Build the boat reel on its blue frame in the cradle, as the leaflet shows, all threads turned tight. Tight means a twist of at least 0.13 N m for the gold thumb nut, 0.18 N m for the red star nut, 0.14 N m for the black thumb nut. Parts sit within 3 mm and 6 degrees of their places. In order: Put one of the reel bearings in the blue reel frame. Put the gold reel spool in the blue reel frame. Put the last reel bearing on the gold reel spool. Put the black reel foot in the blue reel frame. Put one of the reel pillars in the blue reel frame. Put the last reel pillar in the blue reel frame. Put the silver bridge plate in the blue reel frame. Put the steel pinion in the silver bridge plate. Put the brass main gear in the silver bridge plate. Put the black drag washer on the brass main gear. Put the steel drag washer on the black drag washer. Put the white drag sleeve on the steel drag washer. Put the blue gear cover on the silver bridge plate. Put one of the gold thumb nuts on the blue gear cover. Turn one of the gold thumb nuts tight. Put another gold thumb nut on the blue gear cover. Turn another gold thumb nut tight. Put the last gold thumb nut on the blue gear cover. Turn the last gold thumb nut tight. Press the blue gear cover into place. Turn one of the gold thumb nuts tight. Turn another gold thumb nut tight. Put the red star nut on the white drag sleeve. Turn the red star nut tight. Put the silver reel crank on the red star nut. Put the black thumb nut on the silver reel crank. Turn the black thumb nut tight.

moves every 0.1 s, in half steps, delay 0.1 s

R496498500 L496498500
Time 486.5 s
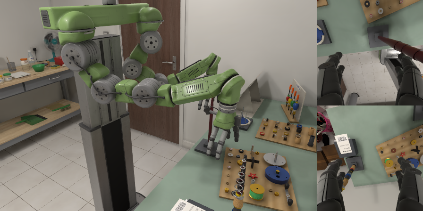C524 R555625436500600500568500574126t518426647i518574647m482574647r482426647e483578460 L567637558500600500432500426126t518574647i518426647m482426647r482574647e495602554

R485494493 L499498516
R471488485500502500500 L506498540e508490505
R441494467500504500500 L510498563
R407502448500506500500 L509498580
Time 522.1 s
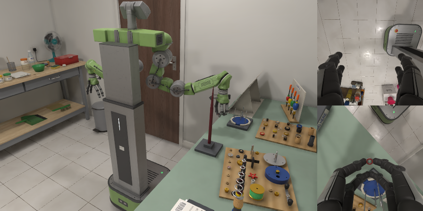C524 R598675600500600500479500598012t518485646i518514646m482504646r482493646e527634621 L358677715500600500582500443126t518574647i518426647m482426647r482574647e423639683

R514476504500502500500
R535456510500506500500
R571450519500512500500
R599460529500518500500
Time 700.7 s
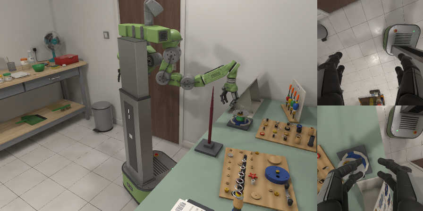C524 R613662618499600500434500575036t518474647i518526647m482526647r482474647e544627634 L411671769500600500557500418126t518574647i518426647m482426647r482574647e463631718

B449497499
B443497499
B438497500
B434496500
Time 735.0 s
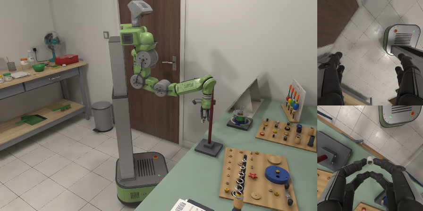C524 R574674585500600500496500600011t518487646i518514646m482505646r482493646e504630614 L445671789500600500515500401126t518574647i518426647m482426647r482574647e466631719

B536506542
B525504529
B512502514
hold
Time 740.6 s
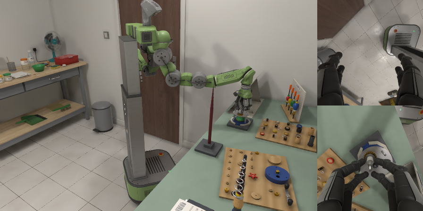C524 R637671609500600500460500592023t518481646i518520646m482513646r482485646e562621623 L445671792500600500528500404126t518574647i518426647m482426647r482574647e476631726

Rr500497500
hold
hold
R498480500
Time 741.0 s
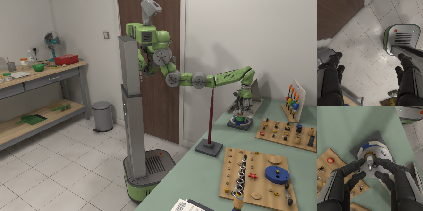C524 R637671609500600500460500592022t518481646i518519646m482519646r482481646e562621623 L445671792500600500528500404126t518574647i518426647m482426647r482574647e476631726

R498460500
R498438500
R496432499500502500500t500496500i500503500m500504500r500496500
R492440494500508500500t500491500i500509500m500509500r500491500
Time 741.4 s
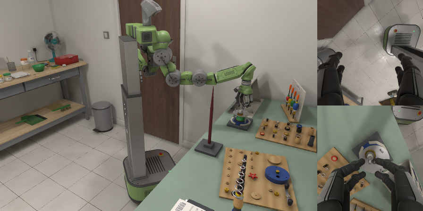C524 R637660609500600500461500592023t518481646i518520646m482519646r482481646e563615623 L445671792500600500528500404126t518574647i518426647m482426647r482574647e476631726

R489458486500516500500t500486500i500514500m500514500r500486500
R479476472500530500500t500483500i500518500m500517500r500482500
R472486459502544500500t500482500i500519500m500519500r500481500
R466492450502554500500t500482500i500519500m500520500r500481500
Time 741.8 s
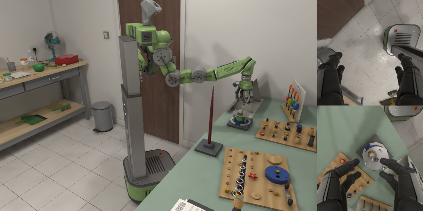C524 R634654605500600500476500597053t518465646i518534646m482534646r482466646e561611622 L445671792500600500528500404126t518574647i518426647m482426647r482574647e476631726

R466498448500558500500t500482500i500519500m500520500r500481500
R463504447500560502500t500482500i500519500m500519500r500481500
R463510447500560502500t500483500i500518500m500517500r500482500
R463512447500560500500m500512500
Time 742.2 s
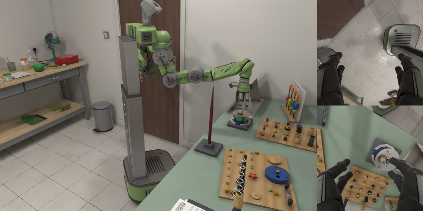C524 R627654594500600501518499598098t518443647i518557647m482557647r482443647e556610618 L445671792500600500528500404126t518574647i518426647m482426647r482574647e476631726

R463514447500560500500
R464514449500558500500
R464514449500558500500e481508482
R463514447500558500500e483508481
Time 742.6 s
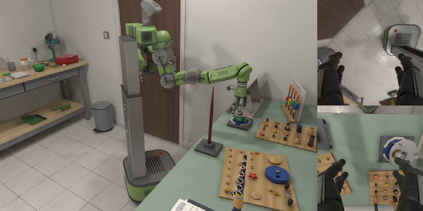C524 R620658583501600501557499582116t518434647i518566647m482566647r482434647e551611614 L445671792500600500528500404126t518574647i518426647m482426647r482574647e476631726

R465514446500560500500e483506481
R465514446498560500500
R463512447498558500500
R464512449500558500500
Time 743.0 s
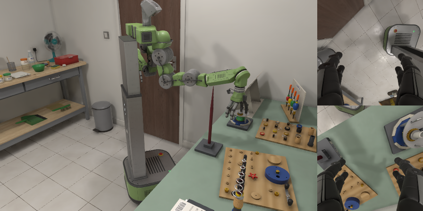C524 R613661572501600500587499550116t518434647i518566647m482566647r482434647e547612610 L445671792500600500528500404126t518574647i518426647m482426647r482574647e476631726

R464514449500558500500
R464514449500558500500e489510478
R463514447500560500500e489514478
R463512447500560500500e489508478
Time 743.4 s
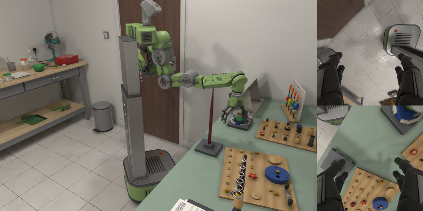C524 R606664560500600500600499510116t518434647i518566647m482566647r482434647e544612605 L445671792500600500528500404126t518574647i518426647m482426647r482574647e476631726

R466510448500558500500e489498478
R464512449500558500500e491508477 Le500498500
R464514449500558500500e490512476
R464516451498556500500e491508477
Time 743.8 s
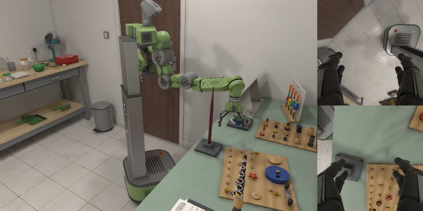C524 R599667549500600501594500467116t518434647i518566647m482566647r482434647e542614600 L445671792500600500528500404126t518574647i518426647m482426647r482574647e476631726

R469518456498552500500e491504479
R476526467498538500500e493508485
R483530479500524500500e496514491
R492520492
